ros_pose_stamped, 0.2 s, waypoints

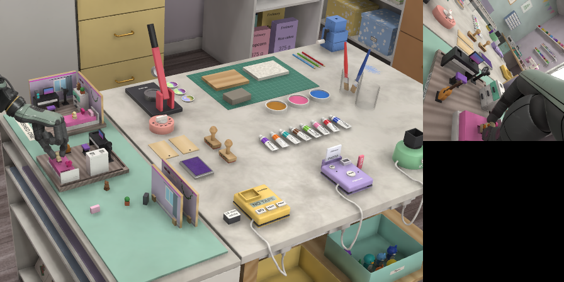R 422 203 839, 17 -35 -92, 94 -24 26, 0, tips 19 43 149, 21 69 150, 8 53 84, -13 49 75. Camera 251 -1519 1951, 30 79 -53, 95 -32 5
pose: {position: {x: 0.4224, y: 0.2032, z: 0.8392}, orientation: {x: 0.785, y: 0.587, z: -0.041, w: 0.195}}
gripper: {position: 0.0000}
thumb: {thumb_x: 0.0194, thumb_y: 0.0430, thumb_z: 0.1487}
index: {index_x: 0.0215, index_y: 0.0693, index_z: 0.1503}
middle: {middle_x: 0.0082, middle_y: 0.0525, middle_z: 0.0842}
ring: {ring_x: -0.0131, ring_y: 0.0493, ring_z: 0.0749}

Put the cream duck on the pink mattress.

pose: {position: {x: 0.4229, y: 0.2034, z: 0.8359}, orientation: {x: 0.783, y: 0.590, z: -0.042, w: 0.192}}
thumb: {thumb_x: 0.0197, thumb_y: 0.0463, thumb_z: 0.1479}
index: {index_x: 0.0215, index_y: 0.0661, index_z: 0.1494}
middle: {middle_x: 0.0081, middle_y: 0.0526, middle_z: 0.0842}
ring: {ring_x: -0.0131, ring_y: 0.0489, ring_z: 0.0752}
